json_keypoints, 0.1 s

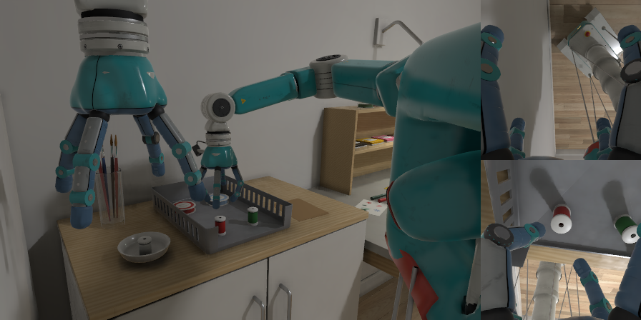R 430 -432 960, -3 5 -100, -99 -15 2, 45, tips 0 -29 123, 96 0 108, 0 29 123, -94 0 110. L 419 -5 1127, 0 0 -100, 0 -100 0, 126, tips 0 73 123, 73 0 123, 0 -73 123, -73 0 123. Camera 251 282 1230, 17 -96 -23, -98 -18 0
{"right": {"points": [433.4, -438.1, 1080.0, 462.2, -426.7, 959.6, 398.2, -436.5, 960.8], "thumb": [0.0, -29.3, 123.0], "index": [96.4, 0.0, 108.4], "middle": [0.0, 28.8, 123.1], "ring": [-94.5, 0.0, 110.2]}, "left": {"points": [419.2, -4.6, 1246.8, 419.0, -77.7, 1126.9, 418.9, 68.4, 1126.8], "thumb": [0.0, 72.7, 123.1], "index": [72.8, 0.0, 123.1], "middle": [0.0, -72.8, 123.1], "ring": [-72.8, 0.0, 123.1]}}

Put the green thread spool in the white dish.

{"right": {"points": [398.9, -478.7, 1079.5, 427.5, -463.7, 959.5, 363.8, -476.4, 960.3], "thumb": [0.0, -28.8, 123.0], "index": [96.5, 0.0, 108.3], "middle": [0.0, 29.0, 123.1], "ring": [-96.4, 0.0, 108.3]}, "left": {"points": [419.1, -4.4, 1246.8, 419.1, -77.5, 1126.9, 419.0, 68.6, 1126.7]}}
